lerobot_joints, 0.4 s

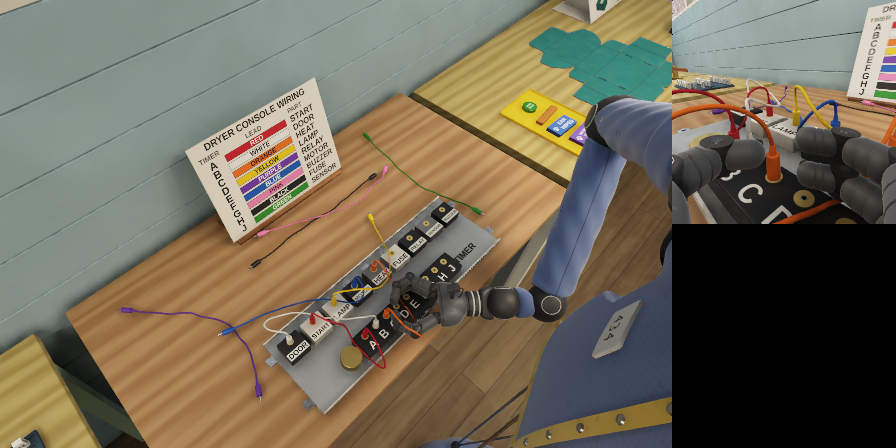R joints 18 61 -107 116 69 6 130, 445 -228 67, 88 48 -7, 47 -88 -9, 24, tips 0 -27 158, 15 18 157, -15 22 157. Torso joints 894. Base. Camera 307 243 1031, 31 -52 -80, -87 -49 -2
{"j1.pos": 18.2, "j2.pos": 60.9, "j3.pos": -106.5, "j4.pos": 115.9, "j5.pos": 68.8, "j6.pos": 5.7, "j7.pos": 130.2, "grip.pos": 16, "thumb_x.pos": 0.0, "thumb_y.pos": -26.8, "thumb_z.pos": 158.3, "index_x.pos": 15.2, "index_y.pos": 18.1, "index_z.pos": 157.2, "middle_x.pos": -15.2, "middle_y.pos": 21.7, "middle_z.pos": 157.3, "t1.pos": 894.1, "forward.pos": 0.0, "left.pos": 0.0, "turn_left.pos": 0.0}

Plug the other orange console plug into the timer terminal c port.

{"j1.pos": 18.0, "j2.pos": 65.4, "j3.pos": -108.3, "j4.pos": 117.6, "j5.pos": 70.1, "j6.pos": 8.6, "j7.pos": 131.9, "grip.pos": 27, "thumb_x.pos": 0.0, "thumb_y.pos": -32.2, "thumb_z.pos": 158.6, "index_x.pos": 15.2, "index_y.pos": 30.3, "index_z.pos": 159.7, "middle_x.pos": -15.2, "middle_y.pos": 32.7, "middle_z.pos": 160.3, "t1.pos": 893.7, "forward.pos": 0.0, "left.pos": 0.0, "turn_left.pos": 0.0}
